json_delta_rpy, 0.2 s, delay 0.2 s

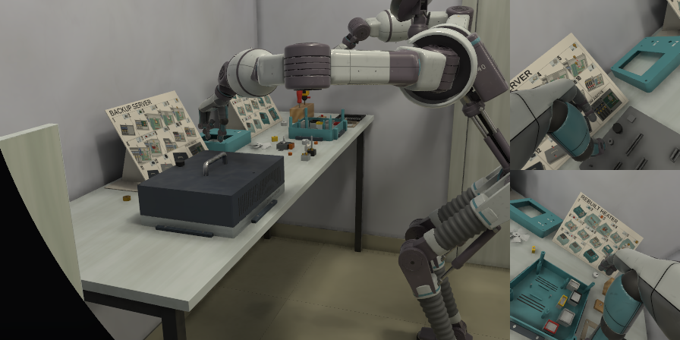R 581 -464 1014, 0 0 -100, 100 0 0, 119, tips 21 -28 143, 30 144 145, 6 145 145. L 816 266 909, 4 -2 -100, -96 26 -5, 21, tips 21 -29 153, 23 -88 154, 9 -54 93. Base. Camera -35 1877 1325, 38 -88 -29, -92 -39 -4

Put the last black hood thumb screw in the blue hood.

{"left": {"position": {"x": 6.9, "y": -11.5, "z": -9.6}, "rotation": {"roll": 0.0, "pitch": -0.1, "yaw": 7.3}}}
